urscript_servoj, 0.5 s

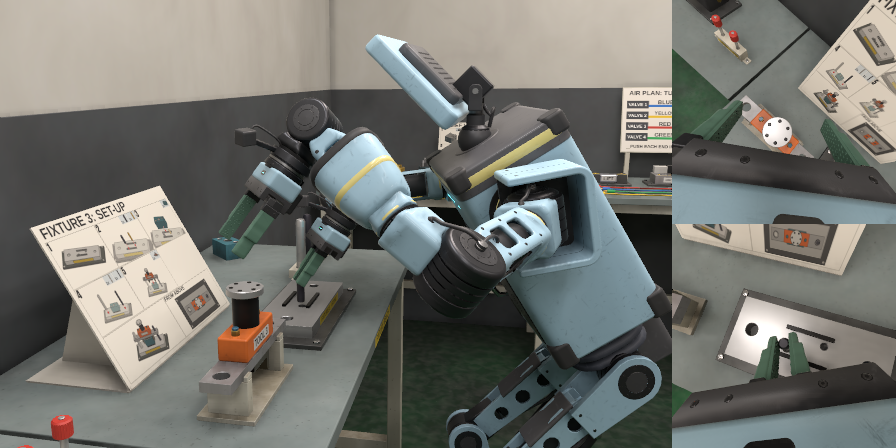R joints 114 1 -80 102 -131 96 76, 500 105 94, 56 15 -82, 30 -95 3, 15. L joints 112 61 -44 105 -120 104 48, 578 424 254, 59 20 -78, 33 -94 1, 110. Torso joints 332. Base. Camera 411 1386 490, 1 -98 -22, -100 -1 -1
servoj([1.9945, 0.0199, -1.3876, 1.7873, -2.2839, 1.6816, 1.3266]) # right
rq_move(221) # right
servoj([1.9493, 1.0608, -0.7759, 1.8392, -2.0864, 1.8102, 0.8423]) # left
rq_move(0) # left
set_torso([0.332])
set_base([0.000, 0.000, 0.0000])

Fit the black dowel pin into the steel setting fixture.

servoj([1.9837, 0.0214, -1.3980, 1.7971, -2.2948, 1.6792, 1.3362]) # right
rq_move(238) # right
set_base([0.000, 0.000, 0.0003])
